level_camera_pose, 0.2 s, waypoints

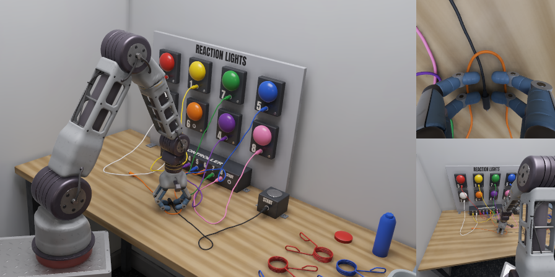R -59 896 1479, 1 100 1, -96 1 -29, 16, tips 18 -15 131, 18 17 130, -18 17 131, -18 -17 131. Base. Camera 893, 3 39 92, 100 -8 0
R485724620501600501404501471016t500500500i500500500m500500500r500500500 B500500500

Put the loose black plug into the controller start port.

R485725620501600501404501472009t500503500i500495500m500495500r500505500
